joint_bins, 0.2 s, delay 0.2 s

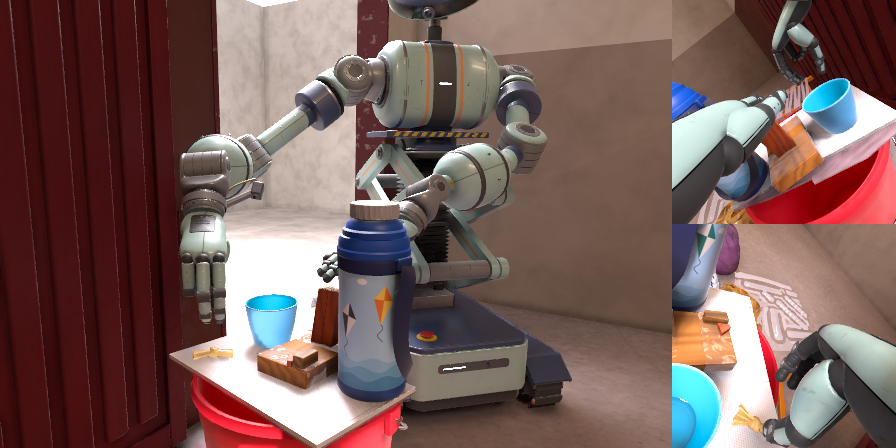R joints 20 51 -7 72 55 -56 -8, 565 -566 410, 1 0 -100, 100 -7 1, 42, tips 15 19 124, 24 75 125, 6 75 125, -10 40 66. L joints 59 -20 -89 46 38 -26 27, 527 -331 402, 16 -24 -96, -53 80 -29, 30, tips 55 -104 75, 27 -143 97, 5 -153 102, -17 -145 98. Torso joints 14. Camera 1241 -551 634, -96 23 -16, 23 97 1

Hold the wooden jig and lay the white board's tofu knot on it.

129 128 127 127 127 127 129 111 128 128 128 128 128 128 128 128 128 128 128 128 128 128 128 128 128 128 128 78 128 128 128 128 128 128 128 128 128 128 128 128 128
